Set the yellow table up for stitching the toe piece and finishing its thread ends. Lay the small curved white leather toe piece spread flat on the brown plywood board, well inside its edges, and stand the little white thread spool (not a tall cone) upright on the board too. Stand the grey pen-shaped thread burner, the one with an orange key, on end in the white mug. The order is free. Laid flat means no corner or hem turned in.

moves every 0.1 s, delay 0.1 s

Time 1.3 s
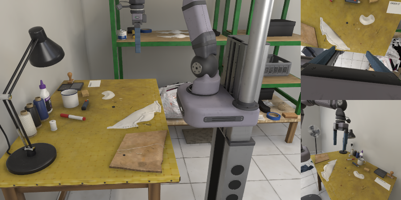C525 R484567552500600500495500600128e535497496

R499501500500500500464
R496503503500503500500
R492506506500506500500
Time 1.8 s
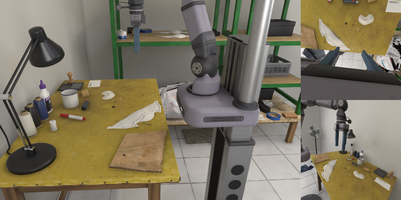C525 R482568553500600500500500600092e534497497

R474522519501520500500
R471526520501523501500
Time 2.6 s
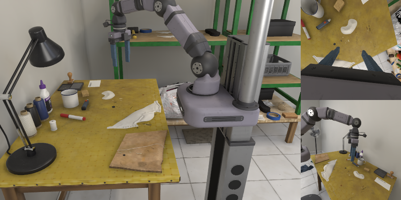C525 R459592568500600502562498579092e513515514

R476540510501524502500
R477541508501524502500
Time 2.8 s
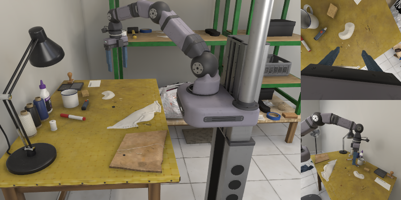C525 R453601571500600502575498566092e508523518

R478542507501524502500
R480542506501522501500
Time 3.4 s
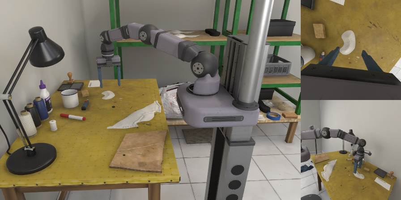C525 R440628575500600503597499525092e497546524

R494518502500501501500
R497511502
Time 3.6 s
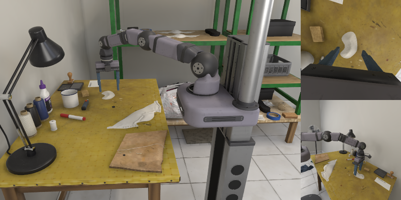C525 R438634576500600504598500522092e496552524

R499505502
hold
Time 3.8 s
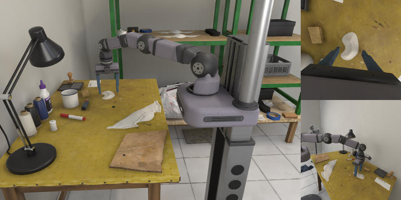C525 R437637576499600503598500522092e495556525

hold
hold
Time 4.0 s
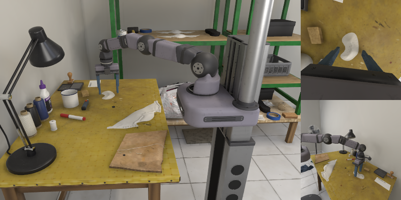C525 R437637576499600504598500522092e495556525

R500501501
R499503502501501500500
R499505502501502500500
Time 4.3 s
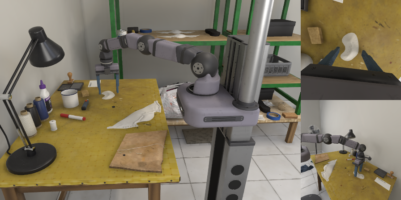C525 R437637576499600504598500522092e495556525

R499505502501502500500
R499505501
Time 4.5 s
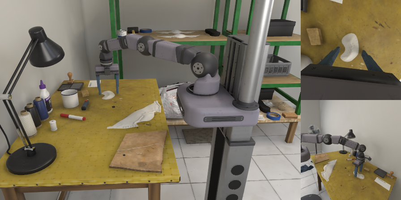C525 R437638577499600504598500520092e495557525

R499506500
R500506500
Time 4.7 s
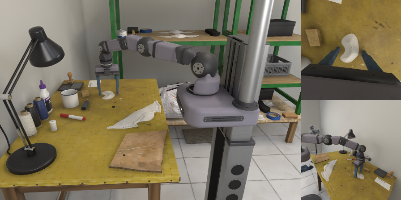C525 R437639577499600505598500519092e495558525

R500505500
R500505500
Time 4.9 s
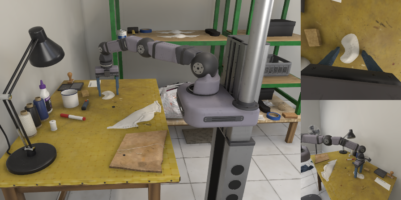C525 R437641577499600505598500519092e495559525

R500500500
hold
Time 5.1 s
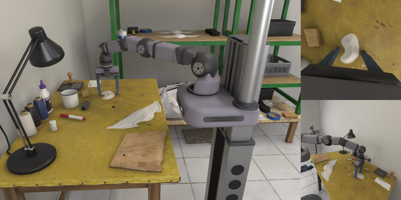C525 R437641577499600505598500519092e495560525

hold
hold
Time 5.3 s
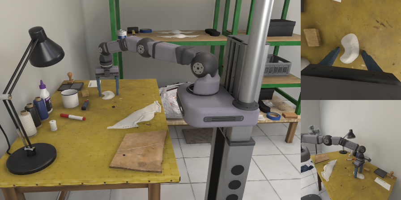C525 R437641577499600505598500520092e495559525

hold
hold
R500500500500500500460
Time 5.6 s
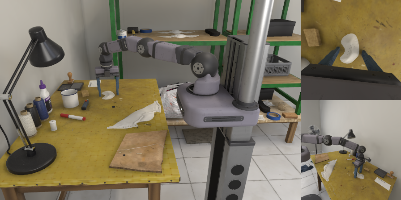C525 R437641577499600505598500519092e495559525

R500500500500500500460
R500501500500500500461
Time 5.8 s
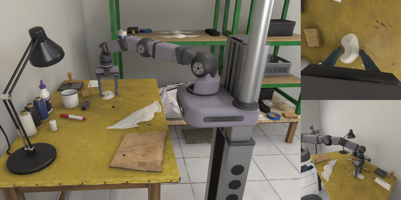C525 R437641577499600505598500519065e495559525

hold
R500501500500500500497
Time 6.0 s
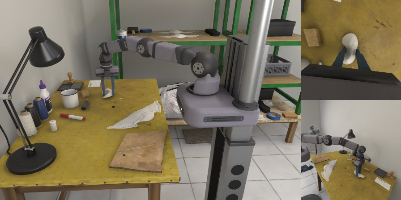C525 R437641577499600505598500519042e495559525

hold
hold
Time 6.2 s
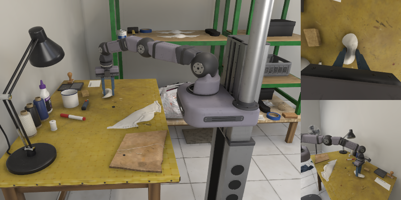C525 R437641577499600505598500519039e495559525

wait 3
R499501500500500500503
hold
hold
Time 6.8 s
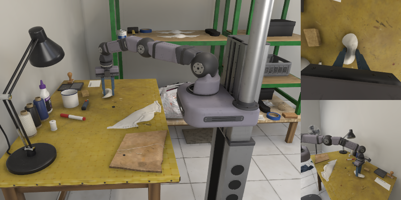C525 R437641577499600505598500519040e495559525

R500501500500500500497
hold
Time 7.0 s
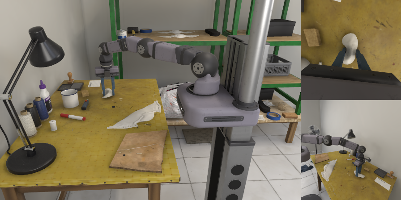C525 R437641577499600505598500519042e495560525

hold
hold
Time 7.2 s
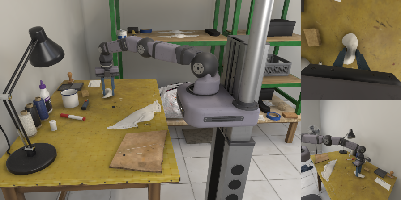C525 R437641577499600505598500520040e495559525

hold
R500497500
R500492499
R501484496
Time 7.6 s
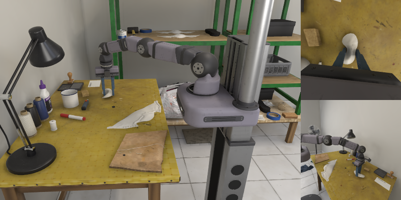C525 R437640577499600505598500519040e495558525

R503479491
R503475483500498500500
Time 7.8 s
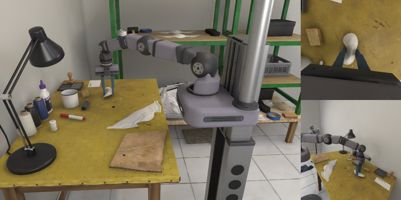C525 R437638576499600505598500519040e495555524

R501475474500495500500
R496478465500491500500
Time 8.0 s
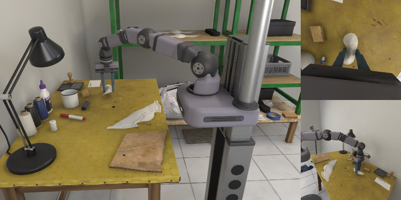C525 R438632573499600505598500521040e496546522

R492484459500487500500
R488490453499483500500
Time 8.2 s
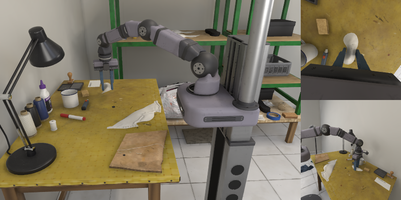C525 R437627566498600505596500527040e497537518

R486494449499479499500
R487496446499478499500
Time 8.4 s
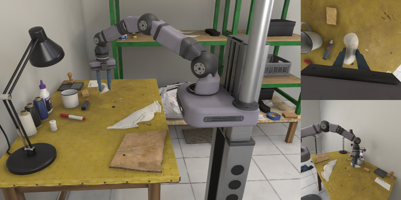C525 R435625555498600505592500539040e497531512

R489497446499478500500
R493497446499478500500
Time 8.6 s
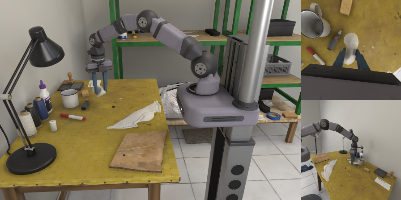C525 R432624543498600504584500554040e496527507

R496497445499477500500
R499498445499477500500
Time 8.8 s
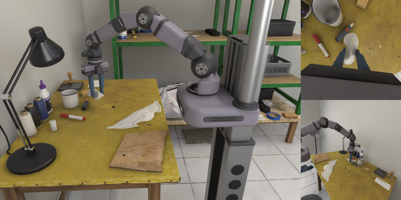C525 R430623531497600503574500568040e496523501

R503498445499478500500
R507498446499477500500
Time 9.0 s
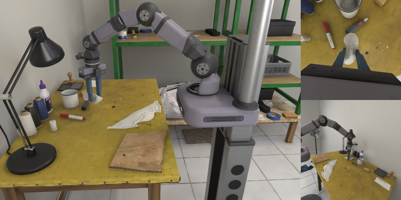C525 R429623519496600502560500580040e497520495

R510498446500477500500
R514498447500477500500
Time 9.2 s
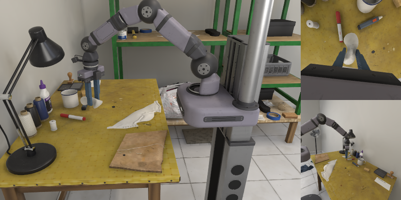C525 R431623507496600501545501589040e499516490

R518498448499476500500
R521499449499476500500
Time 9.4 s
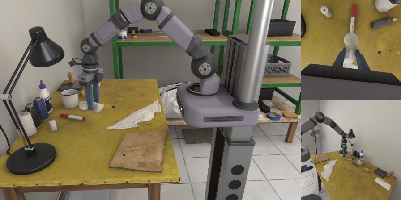C525 R434622495496600501529500596040e502513485

R524500451499476500500
R528500453499476500500
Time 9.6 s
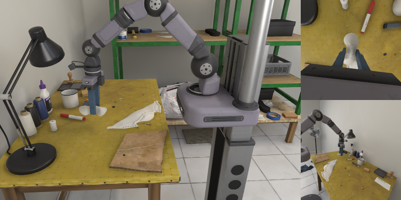C525 R438622484495600500510500599040e505509480

R532500455499476500500
R535501458500475500500
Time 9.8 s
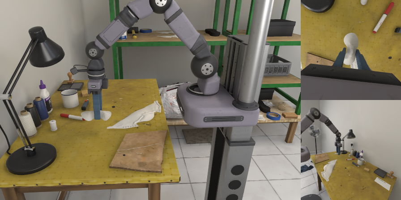C525 R444622473495600499492501600040e509506476

R537501460500475500500
R540501464499475499500
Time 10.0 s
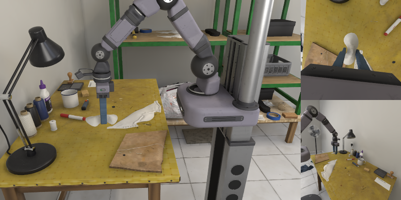C525 R452622464495600498473500596040e514503472

R543502467499474499500
R545503471500474500500
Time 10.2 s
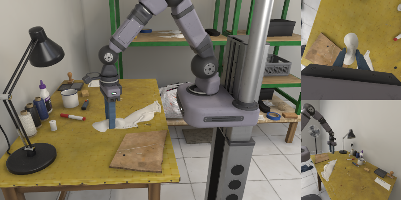C525 R461623456496600497455500589040e519501470

R546504474500475500500
R543508476499478500500
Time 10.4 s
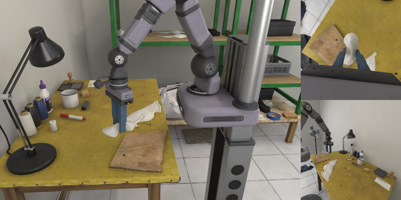C525 R471623449496600497438500578040e525498468

R538513477499482500500
R529519478500487499500
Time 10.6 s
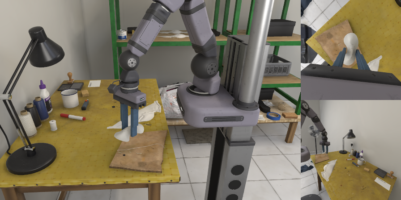C525 R480625444496600496425500566040e529497467

R521523480500492499500
R513524485
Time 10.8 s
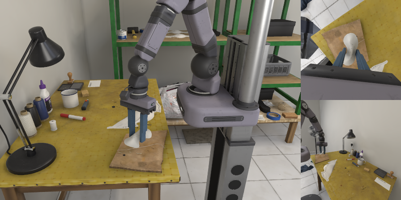C525 R487629439496600496418499558040e529497464

R506520490
R502513494499500500500
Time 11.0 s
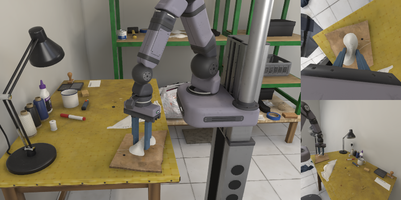C525 R490634435497600496417500555040e527499460

R500507498
R500503500
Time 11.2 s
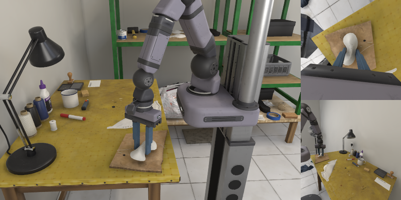C525 R491637434497600496417500555040e524501458

hold
hold
